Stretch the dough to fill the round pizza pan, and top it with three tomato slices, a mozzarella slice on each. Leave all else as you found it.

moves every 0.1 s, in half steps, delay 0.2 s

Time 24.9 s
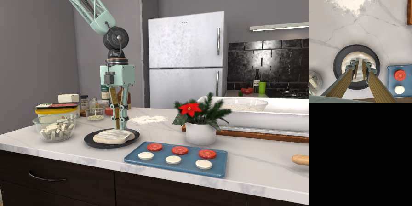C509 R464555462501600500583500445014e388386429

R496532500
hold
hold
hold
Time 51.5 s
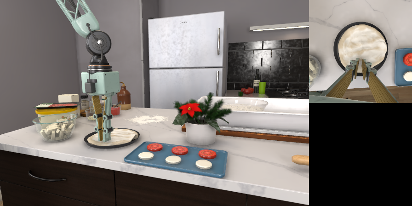C509 R451559444500600500583500445014e386381420

R456500586
R458508582
R471538555
R487572527
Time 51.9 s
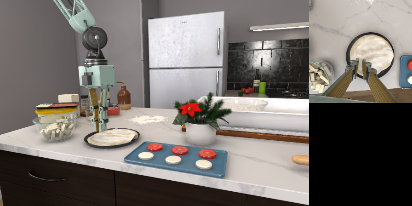C509 R444555458501600499583499445014e379377426

R497562507
hold
hold
hold
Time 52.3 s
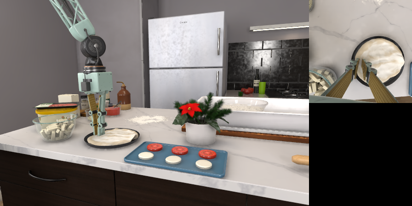C509 R441561464501600500583499445014e380381433

hold
R500520500
R502486501
R508454507
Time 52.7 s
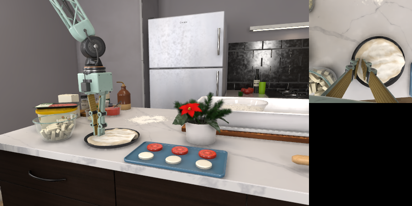C509 R441562464501600500583499445014e380381433

R522452526
R535480540
R530542536
R517576518
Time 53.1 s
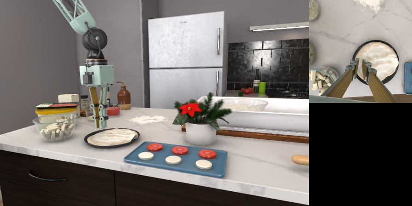C509 R444554468501600500583500445014e377378432

R507560505
hold
hold
hold
